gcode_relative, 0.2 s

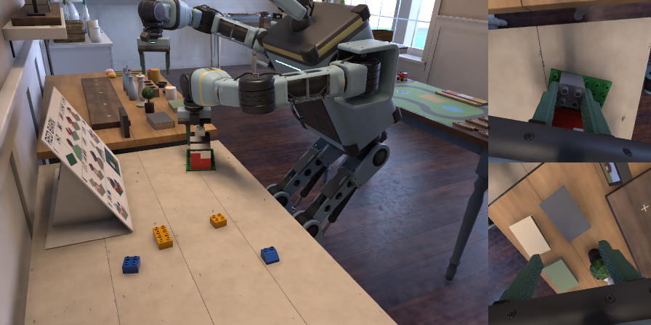R 565 -306 243, 1 0 -100, 95 -32 0, 77. L 497 -58 44, 0 0 -100, -95 30 0, 30. Base. Camera 857 1115 561, -38 -81 -44, -91 41 3

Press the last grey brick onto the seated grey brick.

T2 G91 G1 X0.0 Y0.1 Z0.5 A0.0 B0.0 C0.0 S0.0
